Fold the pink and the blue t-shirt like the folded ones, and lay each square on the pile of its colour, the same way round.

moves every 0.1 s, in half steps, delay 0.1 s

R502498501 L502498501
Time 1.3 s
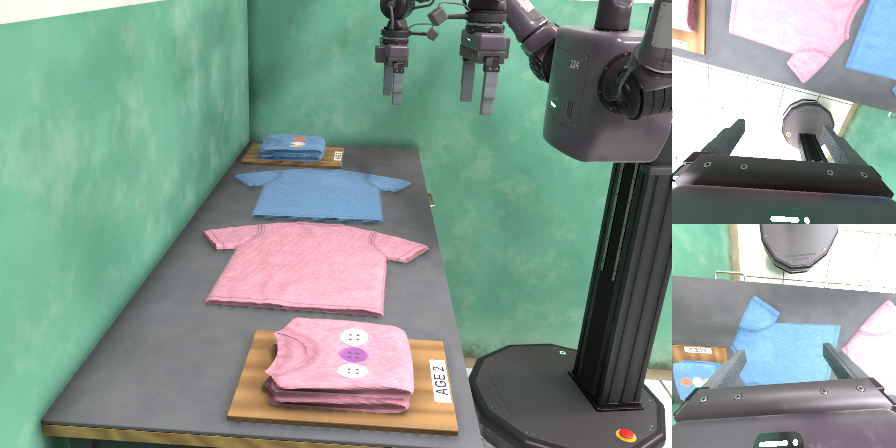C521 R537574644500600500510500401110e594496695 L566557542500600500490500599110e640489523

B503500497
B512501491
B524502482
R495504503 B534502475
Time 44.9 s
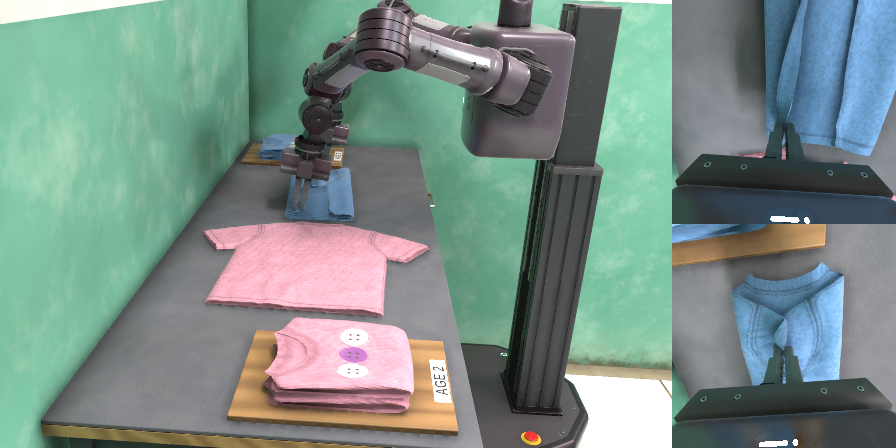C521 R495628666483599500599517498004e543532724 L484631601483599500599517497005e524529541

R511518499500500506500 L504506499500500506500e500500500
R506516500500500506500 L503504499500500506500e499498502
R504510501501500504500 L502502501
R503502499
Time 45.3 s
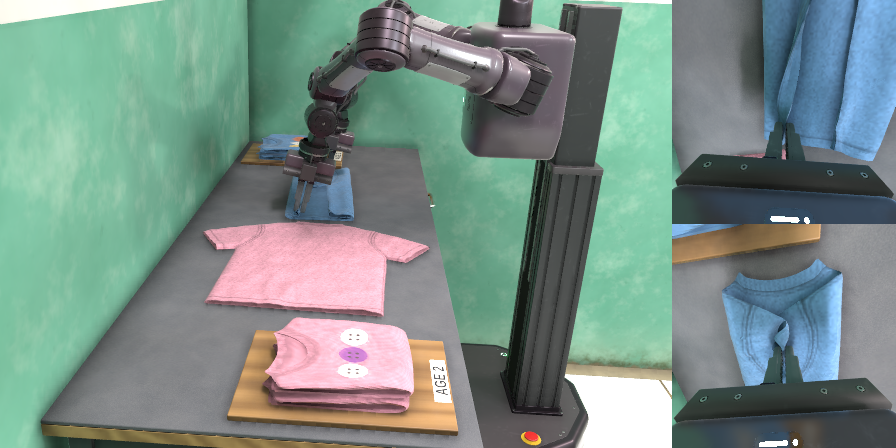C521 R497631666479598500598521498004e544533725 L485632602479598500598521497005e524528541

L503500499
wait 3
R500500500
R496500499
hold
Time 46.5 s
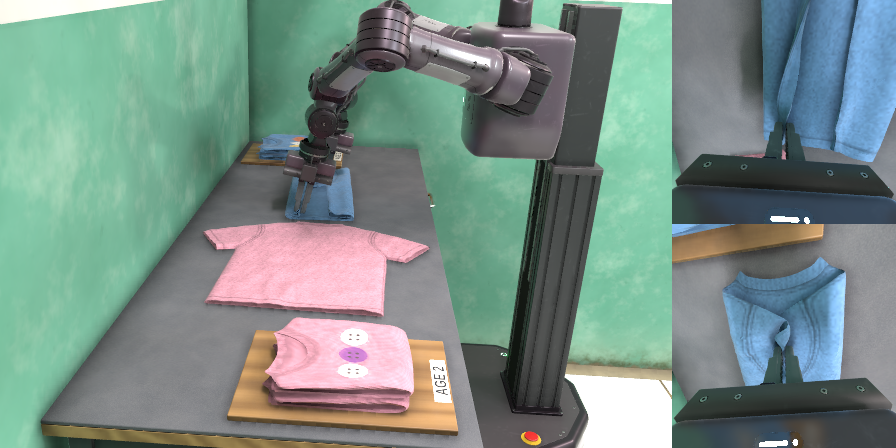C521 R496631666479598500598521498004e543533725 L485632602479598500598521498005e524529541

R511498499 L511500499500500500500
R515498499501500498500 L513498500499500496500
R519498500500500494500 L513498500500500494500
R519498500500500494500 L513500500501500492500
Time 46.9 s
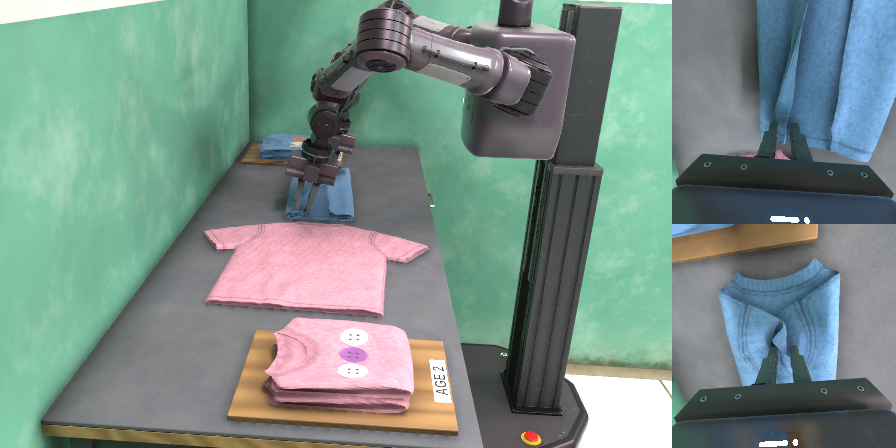C521 R498631666480598501598520498018e544533725 L487632602481598500598519498018e524529540

R520500498500500494500 L513500498499500489500
R521500499501500492500 L513498498499500489500
R523500499501500492500 L513498500499500489500
R523500499499500491500 L513500500500500487500
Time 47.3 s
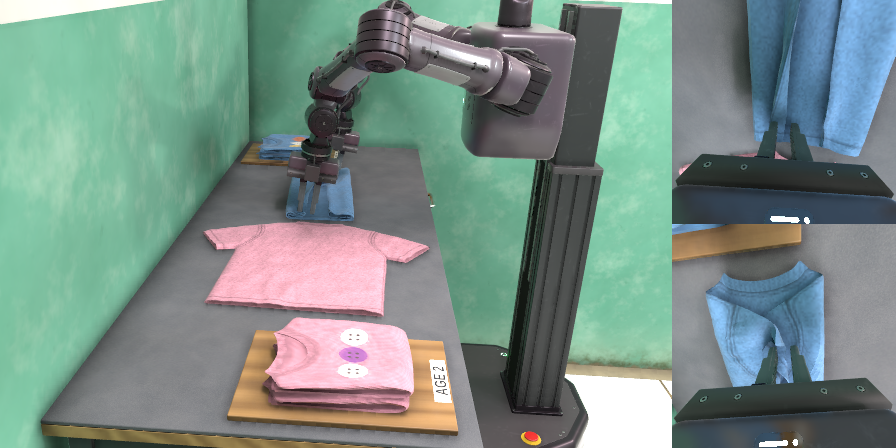C521 R502631666486599501599514498018e544533725 L489632601488599500599512498018e524529541

R525500500499500489500 L515500500500500487500
R525498500501500490500 L515500499500500487500
R526498498501500492500 L515500499500500487500
R524500497499500491500 L515500499500500487500
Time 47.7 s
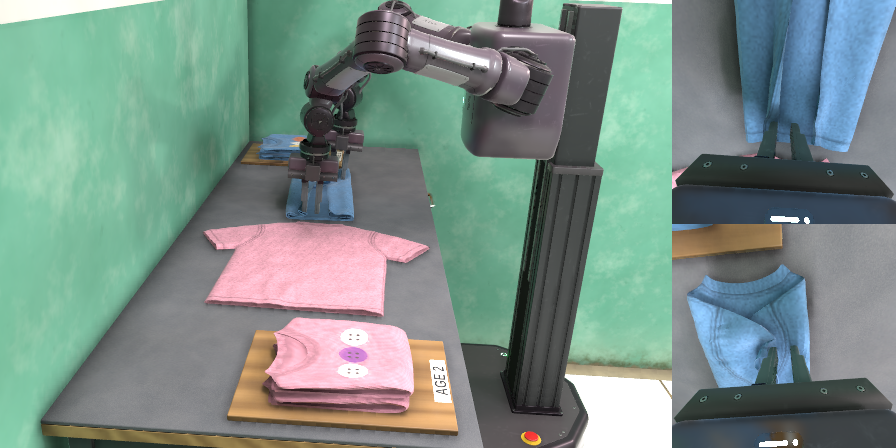C521 R508631666493600501600507498018e544533726 L492632601498600500600502498018e523530542

R523500499499500489500 L515498499500500487500
R523500499501500492500 L513498500500500487500
R523500499501500492500 L513498500500500487500
R521498500501500492500 L513498498499500489500
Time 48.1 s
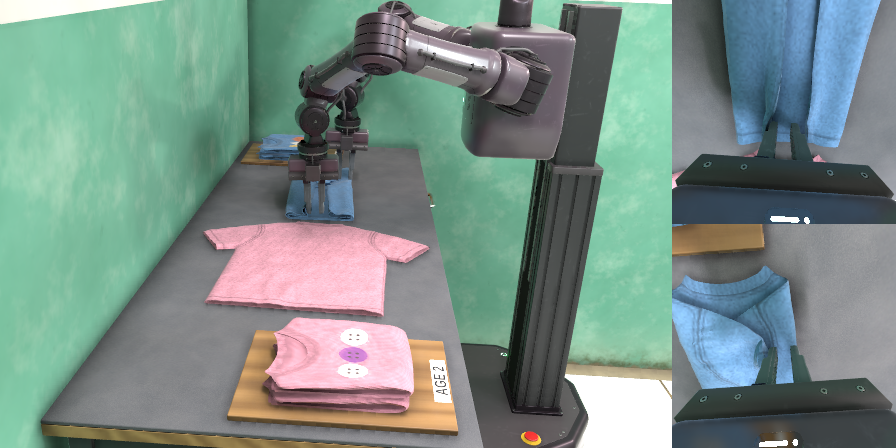C521 R513632666500600500600500498018e544534726 L495632601508600500600492498018e523531543

R519498500501500492500 L511496497501500490500
R517498499500500494500 L511498499501500492500
R517496499500500494500 L509496499500500494500
R515486499 L511488499499500496500e501488509
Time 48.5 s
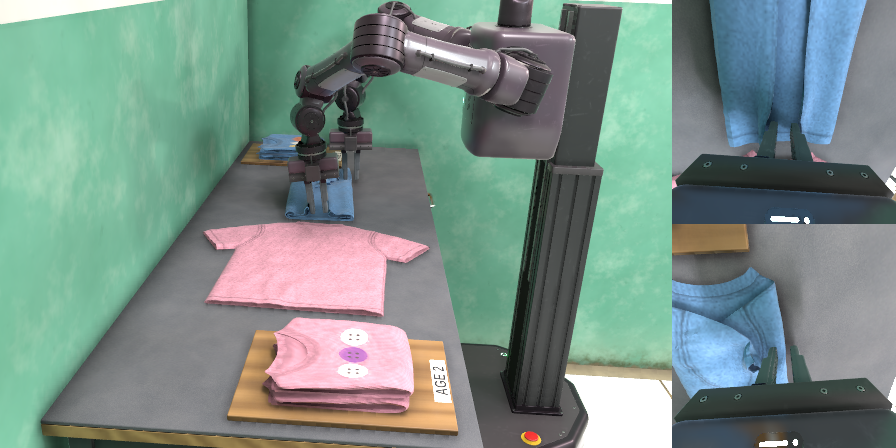C521 R516631666506600500600494498018e544534726 L497632601516599500599484498018e522531544

R513478498e506486500 L513478500e504484501
R509484499
L505494497
hold
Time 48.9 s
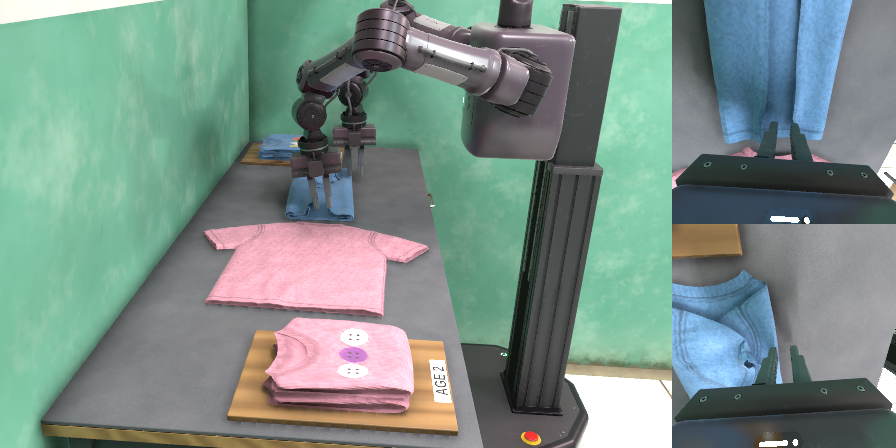C521 R518628666507600500600493498018e545532726 L498629601517599500599483498018e523529544

hold
R482490490500488500503 L510494501499488502503
R462482481497478501505 L520488502501478504506
R453478476497474501500 L521486500501474504500
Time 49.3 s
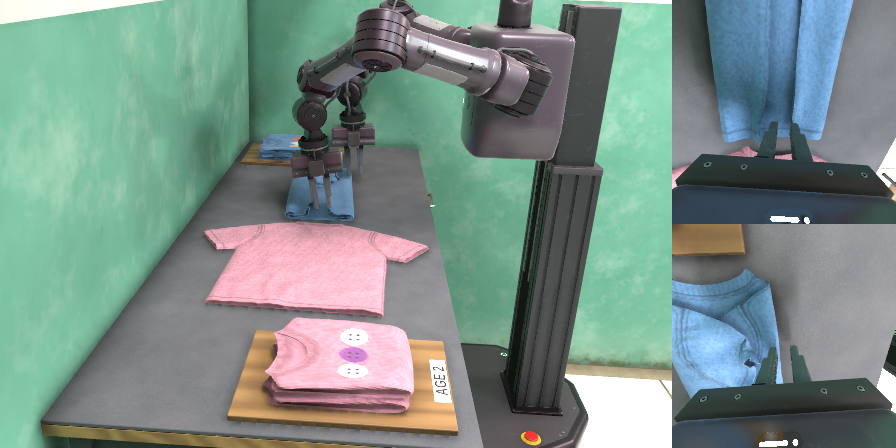C521 R515627665507600500600493505018e543531724 L500628602516599500599484504018e524529541

R452480474498472499508 L521488500501474504509
R452482472498470499500 L523488501501472504500
R455482471497470501500 L521488500499472504504
R457482469497470501500 L520490502499472504500
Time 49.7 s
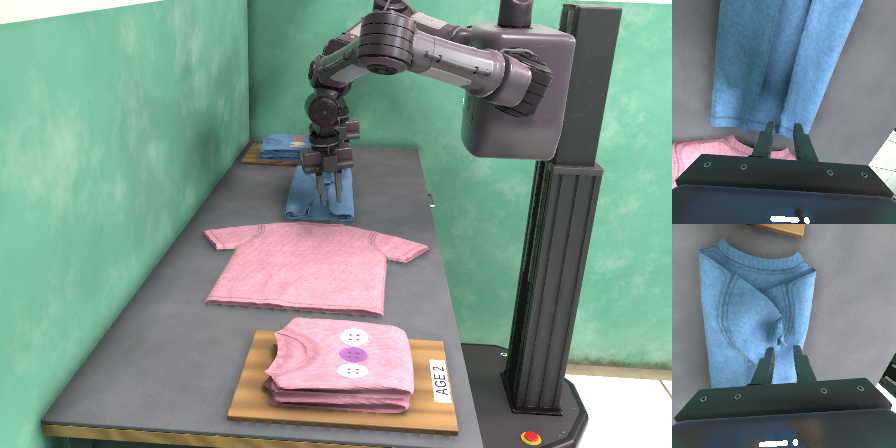C521 R504623659508600500596493527026e538528715 L504626602512599504596488525030e526530536

R458484468497470501505e477484448 L518490502501470504504
R461486464497468501500 L518492502501470504500
R464488463497468501503 L516494501499470504500
R468492462497468501500 L513496500499468504500e504498495
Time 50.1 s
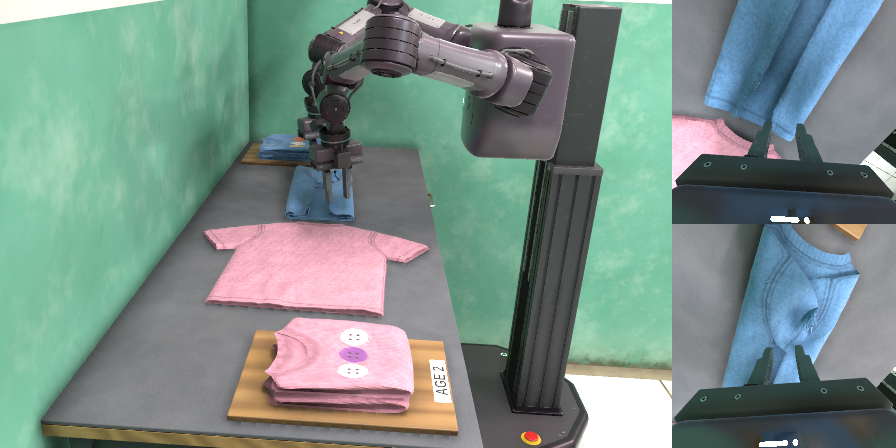C521 R495620651507600500587494549034e533525704 L508624602508600505588491546034e527531533

R471494465497470501500 L508496501501470504500
R486496479499480502500 L506498502501484504500e503492499
R498498493500494500500 L504498501499496502503e502474513
R502498501 Le503468516
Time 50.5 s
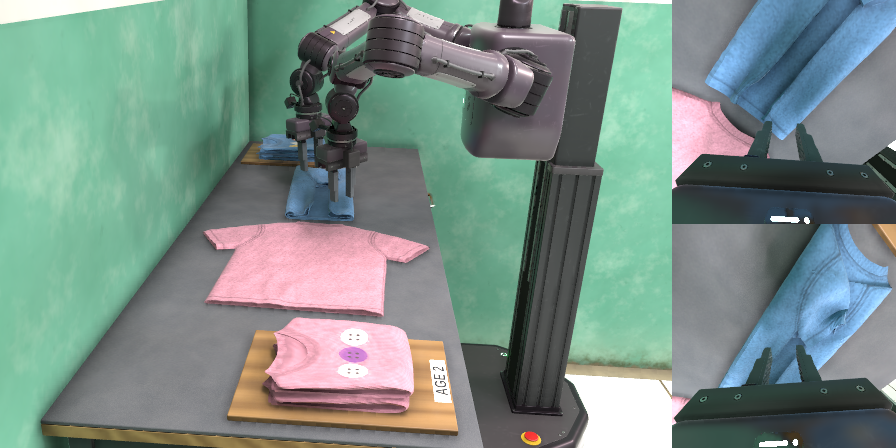C521 R490619645507600500577495564034e531524698 L509624602504600506579493560034e528529532

R495500488498488499503 L504498501499490502500
R486500466497474501500 L506500500499476504500
R482500450497468501500 L507502498501470504500
R483502442497466501500 L505502497501470504500
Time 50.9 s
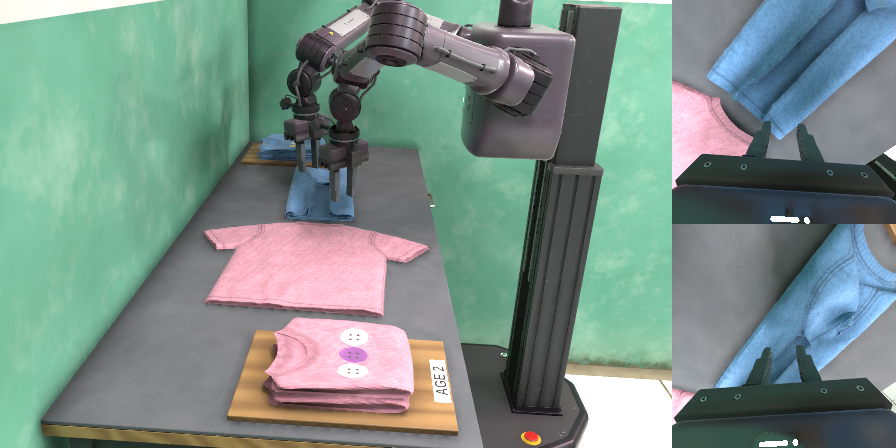C521 R487619640507600500568495573037e530524691 L510624602501600506572495570037e529526532

R487504437497466501500 L504500499500470506500
R488506433498466499500 L506502502498468506500
R489508431497466501500 L506502502499468504500
R490510432497466501500 L504504501501470504500
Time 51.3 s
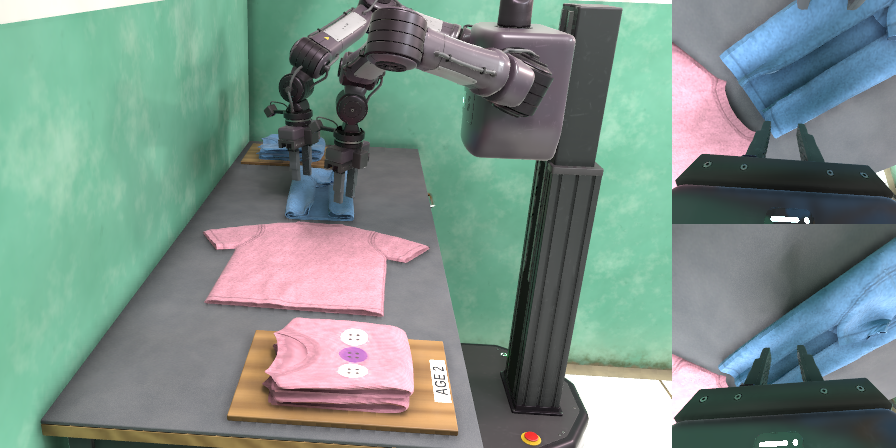C521 R484621625507600500546496589037e528526675 L510624602496600505553498585037e528528532

R493512437497466501500 L503504499500470506500
R496512440496466501500 L503502499498472506500
R498510449496466501500 L501502503499480504500
R498510460497468501500 L501506503499488502500
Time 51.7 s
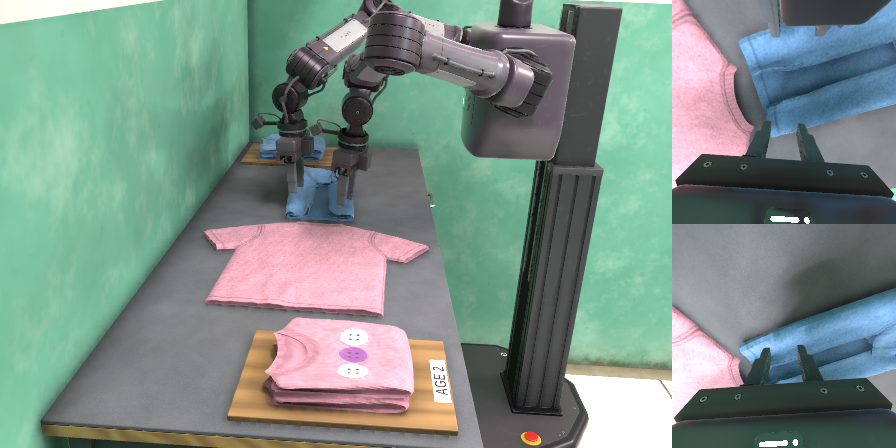C521 R482623612507600500524498597037e528529664 L510625602491600504535500594037e528529532

R501510471497474501500 L502506501500494500500
R502512480498482499500 L502508501
R504512487498490499500 L501508503
R505512491 L501508503
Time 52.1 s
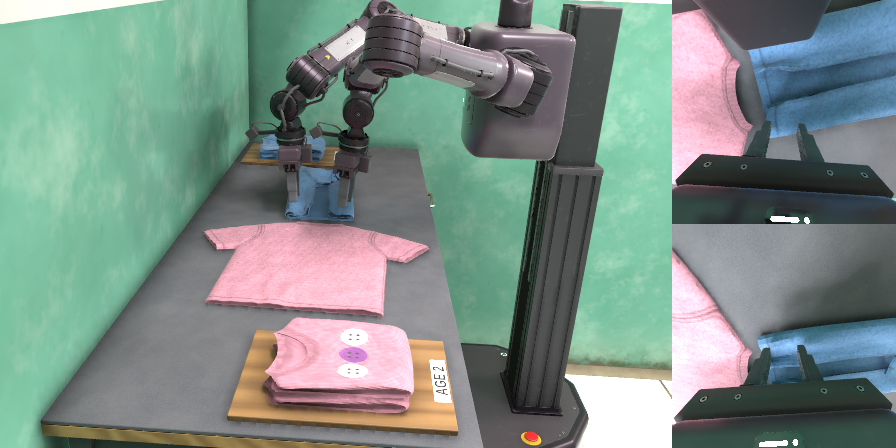C521 R481626604508600500503500600037e529532655 L510627602491600503529500596037e527530533

R504512495 L501510503
R504512495 L504512501
R506512496 L504510501e498498508
R507512498 L502508501e499492510
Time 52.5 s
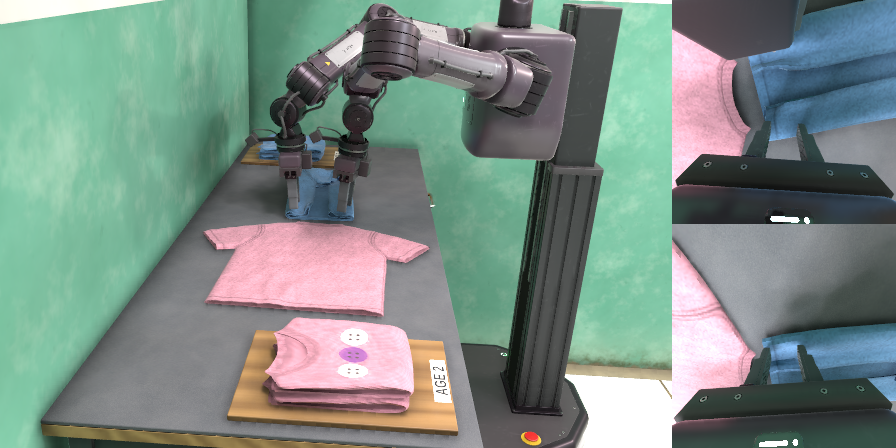C521 R482629602507600500502500600037e529534653 L511630602491600503529500596037e526531534

R506508502 L502506501e499498504
R503502503 L501502503e499498504
R501498503500500500497 L502498501500500500497e499500502
R503498503500500500509 L502498501499500502509
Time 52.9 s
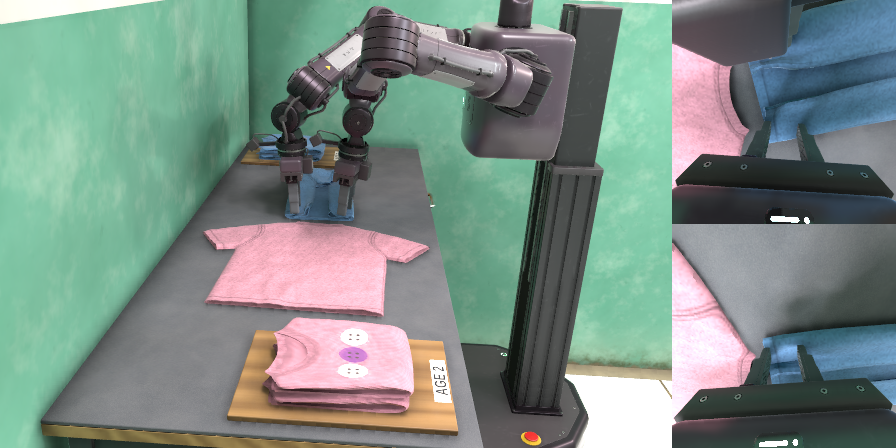C521 R482631602507600500502500600037e529535653 L510631602491600503529500596037e526530534

R504498501
L501498503500500500500
L501498503500500500510
hold
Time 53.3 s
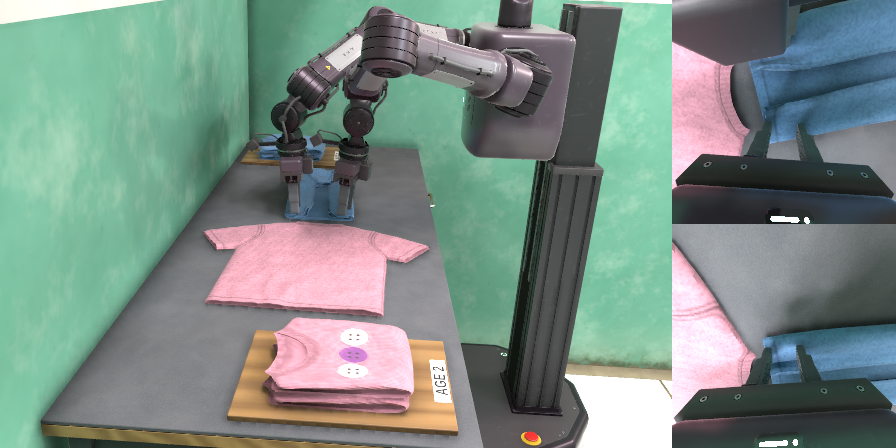C521 R482631602507600500502500600036e529534653 L510631602490599503529500596036e526530534

L504500501500500500490
hold
L502498501
hold
hold
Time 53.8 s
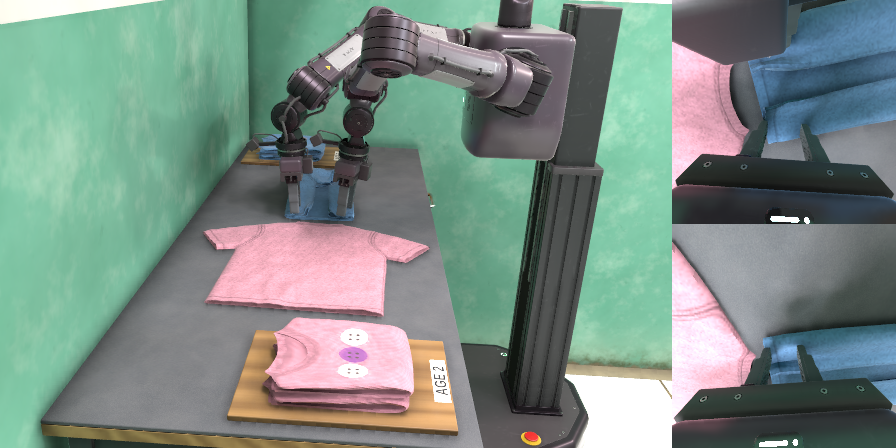C521 R482631602507600500502500600036e529534653 L510631602490599503529500596044e526530534

hold
hold
R503498505 L501498504
hold
hold
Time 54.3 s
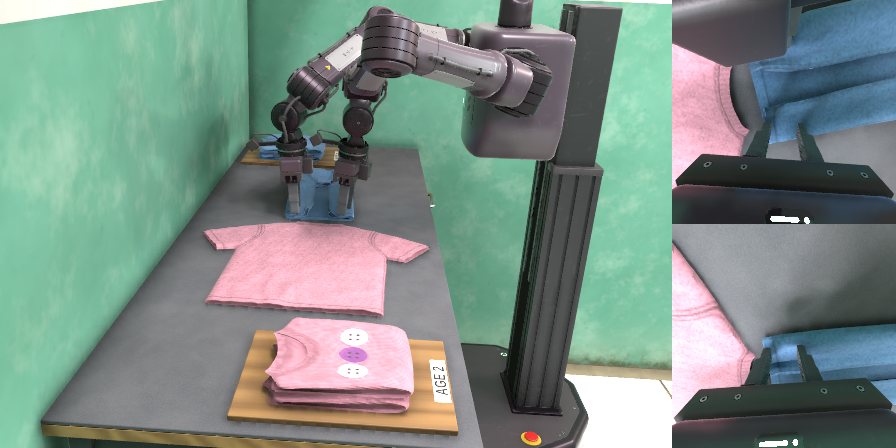C521 R482631602507600500502500600036e529534653 L510631602490599503529500596036e526530534

hold
hold
R504500501 L503502503
R503504503 L503504503
R503506503 L501506503
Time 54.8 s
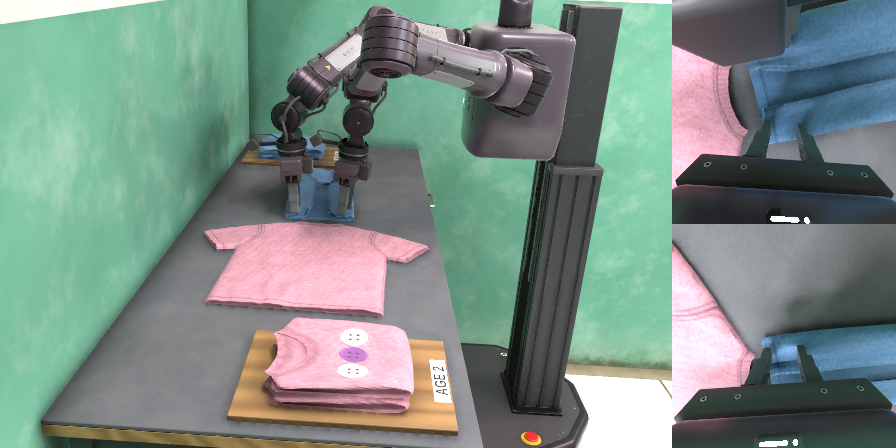C521 R482631602507600500502500600036e529535654 L510632602490599503529500596036e526530535

R503506503 L500506500
R504504501 L502506501
R504504501 L501506503
R503506503 L501504503
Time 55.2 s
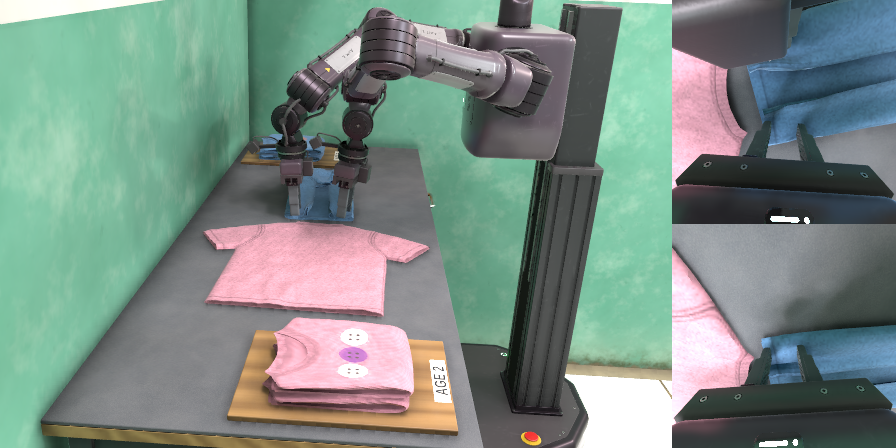C521 R482633602507600500502500600036e529535653 L510633602490599503529500596036e526531535

R503506503 L501504503
R503506503 L501506503
hold
hold
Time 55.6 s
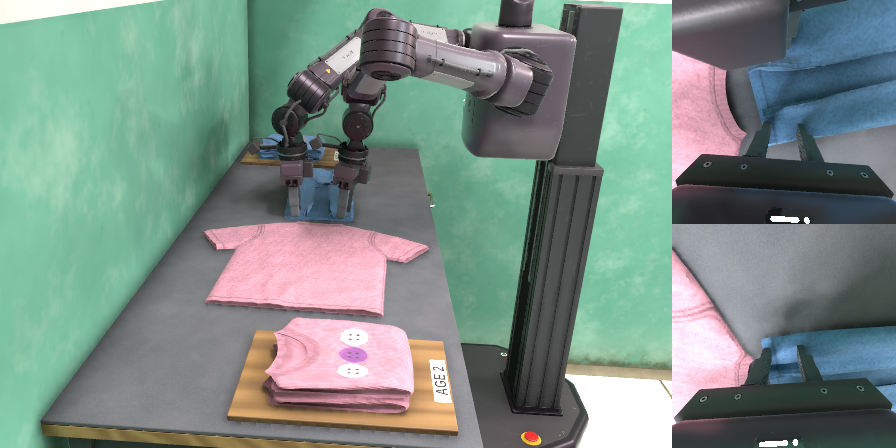C521 R482633602507600499502500600036e529536653 L510633602490599503529500596036e526531535

R503504503500500500495 L502504501500500500495
hold
hold
hold
hold
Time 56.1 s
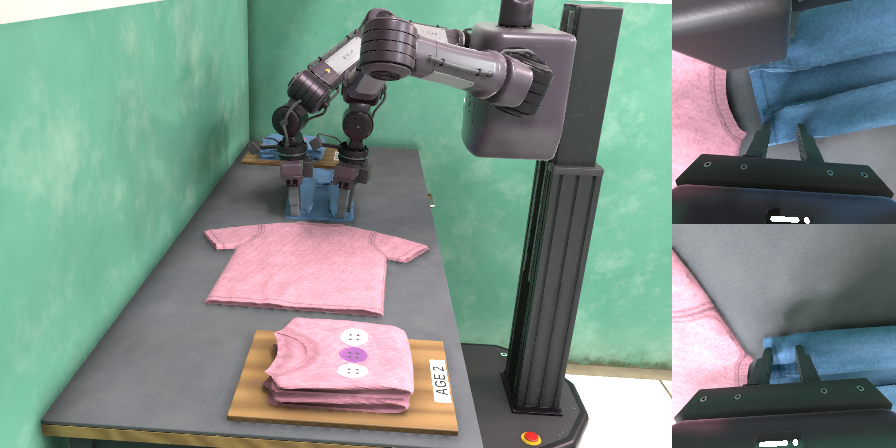C521 R482633603507600499502501600032e529536654 L510633602490599503529500596036e526532535

hold
R504504501500500500494 L501504503501500498495
R505506504
R505504504 L503504505
